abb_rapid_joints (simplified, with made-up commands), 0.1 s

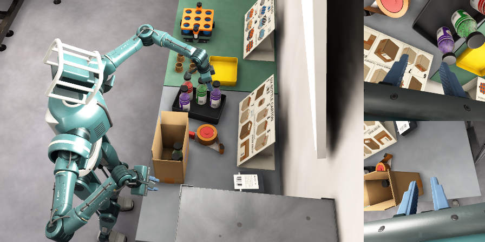R joints 72 84 -45 126 98 -79 49, 409 -295 1222, 48 30 -82, 0 -94 -35, 24. L joints 107 49 -104 80 90 -80 -136, 586 330 1141, 26 6 -96, -24 97 0, 56. Torso joints 497. Base. Camera 631 -1033 2703, -8 58 -81, 99 11 -2
T_ROB_R: MoveAbsJ [72.5,83.8,-45.3,125.8,98.0,-79.0,49.1], v10, fine, tool0;
T_ROB_R: g_MoveTo 23.7;
T_ROB_L: MoveAbsJ [106.8,48.6,-103.6,79.5,90.3,-80.0,-135.9], v10, fine, tool0;
T_ROB_L: g_MoveTo 55.9;
Set_torso [497.4];
Set_base [0.0,0.0,0.0];

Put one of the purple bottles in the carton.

T_ROB_L: MoveAbsJ [104.0,49.5,-103.0,71.7,89.4,-78.0,-141.8], v400, fine, tool0;
Set_base [-0.3,0.0,0.0];
